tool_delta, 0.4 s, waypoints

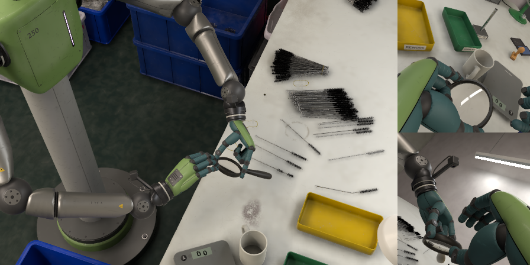R -26 1311 871, 73 53 44, 41 -84 34, 40, tips 15 19 124, 21 74 125, 4 74 125, -12 75 122, -28 77 109. L 43 1354 902, -53 49 -69, -85 -21 49, 54, tips 15 0 125, 15 -93 127, 6 -44 63, -11 -43 56, -22 -42 51. Camera 2227, -3 80 60, 100 4 0

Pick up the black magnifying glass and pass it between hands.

R500500509501499500501t500500500i500500500m500500500r500501500l500500500 L503500499499501500485t502470499i501523501m500500500r500500500l501500500
